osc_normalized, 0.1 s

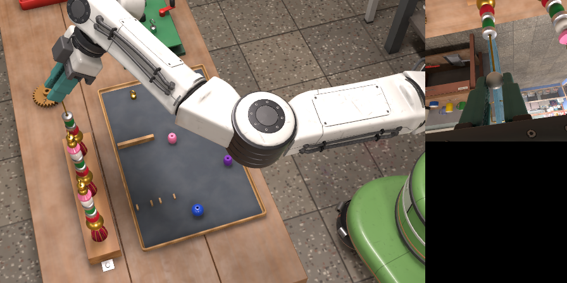R 936 -391 246, 63 -11 -77, 17 99 0, 21. Base. Camera 996 369 1095, -26 -50 -83, -89 46 0

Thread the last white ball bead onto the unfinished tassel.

[0.001, -0.001, -0.048, 0.000, 0.000, 0.000, 0.61, 0.000, 0.000, 0.000]
